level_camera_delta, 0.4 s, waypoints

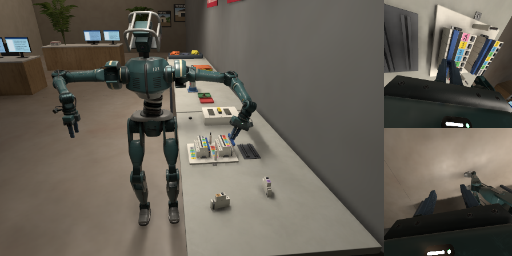R -678 607 1250, -1 100 1, -8 -1 100, 58. L 237 648 1270, -40 91 -4, -91 -40 -7, 9. Base. Camera 752, 0 42 91, 100 0 0

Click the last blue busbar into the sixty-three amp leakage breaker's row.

L495514502500499500491 B500500500
